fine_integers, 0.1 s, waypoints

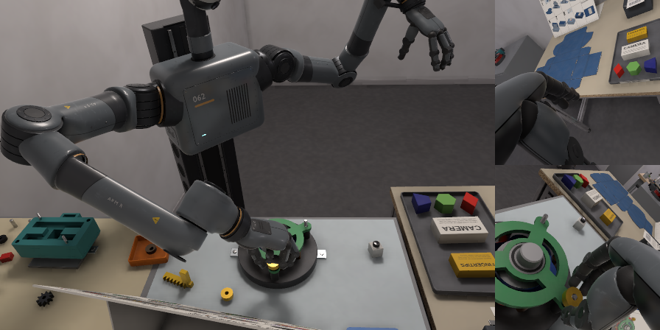R 536 -138 79, 2 0 -100, 44 90 1, 24, tips 17 26 123, 25 67 125, 6 66 125, -14 42 57. L 370 504 281, 0 0 -100, -100 0 0, 96, tips 17 13 122, 29 -106 123, 6 -107 125, -18 -107 121. Base. Camera 935 -371 663, -72 37 -58, 53 84 -12
53580,-13793,7892,7017,30416,96,2411,1685,2573,12347,2532,6680,12468,560,6587,12479,-1352,4242,5658,37022,50393,28080,22208,-22219,10,9600,1686,1263,12196,2906,-10597,12349,560,-10690,12459,-1799,-10702,12099,0,0,0

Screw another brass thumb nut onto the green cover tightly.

53598,-13831,7800,2281,31183,-29,3686,1684,1964,12347,2628,7340,12471,560,7348,12478,-1352,4092,6158,36979,50461,28049,22207,-22218,5,9600,1686,1263,12196,2906,-10597,12349,560,-10690,12459,-1799,-10702,12099,-5,6,2
